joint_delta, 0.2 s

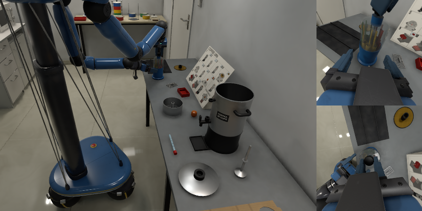R joints -19 37 77 12 -97 -35, 644 27 960, 19 28 -94, 84 -55 0, 27. L joints -29 -1 89 -47 -33 53, 587 37 851, 92 -5 -39, -5 -100 0, 94. Torso joints 685. Base. Camera -358 -1117 1520, 55 62 -56, 76 -65 3

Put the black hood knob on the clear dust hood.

R499501496498502500473 L513531452495520506500 B500500500
